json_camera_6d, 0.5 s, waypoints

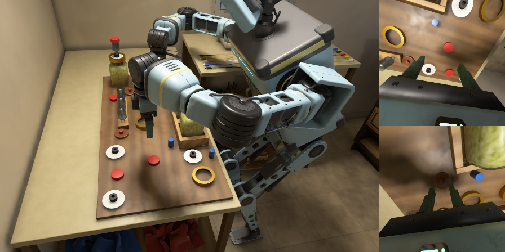R -140 -203 1260, -6 77 64, 20 64 -74, 35. L -135 -3 888, -5 77 63, 23 63 -75, 81. Base. Camera 735, 5 -77 -64
{"right": {"position": [-0.140, -0.203, 1.260], "rotation": [0.977, -0.087, 0.193, 0.203, 0.637, -0.744], "gripper": 0.035}, "left": {"position": [-0.135, -0.003, 0.888], "rotation": [0.972, -0.107, 0.208, 0.228, 0.627, -0.745], "gripper": 0.081}, "base": [0.000, 0.000, 0.000]}

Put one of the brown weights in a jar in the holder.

{"right": {"position": [-0.139, -0.173, 1.281], "rotation": [0.977, -0.086, 0.193, 0.203, 0.638, -0.743], "gripper": 0.035}, "left": {"position": [-0.134, -0.003, 0.888], "rotation": [0.972, -0.107, 0.208, 0.228, 0.626, -0.745], "gripper": 0.081}, "base": [0.000, 0.000, 0.000]}
